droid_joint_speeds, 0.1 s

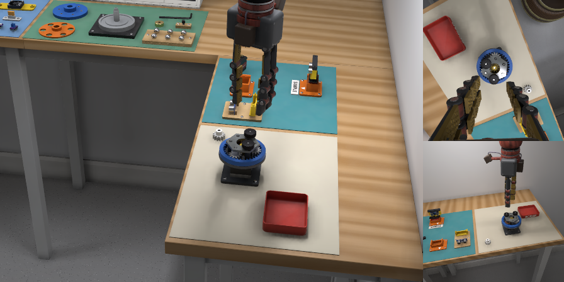R joints -19 36 30 55 0 58 134, 725 244 174, 0 1 -100, -90 43 0, 44. Torso joints 325. Camera 754 -922 849, -7 83 -56, 99 10 2

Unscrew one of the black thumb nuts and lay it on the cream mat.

[-0.03, 0.18, 0.03, -0.06, 0.00, -0.14, 0.07, 0.75, 0.000]
